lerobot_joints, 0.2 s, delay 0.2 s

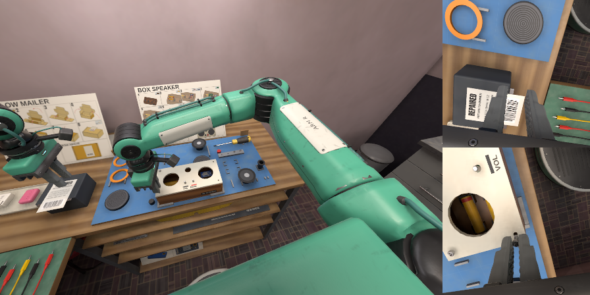R joints 95 6 -97 101 93 -83 -165, 467 94 114, 0 0 -100, -98 19 0, 8. L joints 93 63 -85 110 -86 96 -48, 538 343 181, -1 0 -100, -100 8 1, 22. Torso joints 579. Base. Camera 133 -23 574, 68 -23 -70, -31 -95 0
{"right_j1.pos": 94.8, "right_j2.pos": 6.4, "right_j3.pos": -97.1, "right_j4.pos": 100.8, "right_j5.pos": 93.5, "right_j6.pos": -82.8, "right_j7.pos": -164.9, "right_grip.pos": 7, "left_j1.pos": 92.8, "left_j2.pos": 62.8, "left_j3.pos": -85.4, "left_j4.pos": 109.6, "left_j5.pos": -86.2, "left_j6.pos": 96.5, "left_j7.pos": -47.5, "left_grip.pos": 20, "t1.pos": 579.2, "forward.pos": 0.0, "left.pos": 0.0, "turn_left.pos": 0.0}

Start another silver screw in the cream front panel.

{"right_j1.pos": 94.6, "right_j2.pos": 6.5, "right_j3.pos": -97.2, "right_j4.pos": 101.0, "right_j5.pos": 92.9, "right_j6.pos": -82.3, "right_j7.pos": -165.0, "right_grip.pos": 0, "left_j1.pos": 92.8, "left_j2.pos": 62.8, "left_j3.pos": -85.4, "left_j4.pos": 109.6, "left_j5.pos": -86.2, "left_j6.pos": 96.5, "left_j7.pos": -47.5, "left_grip.pos": 20, "t1.pos": 579.2, "forward.pos": 0.0, "left.pos": 0.0, "turn_left.pos": 0.0}
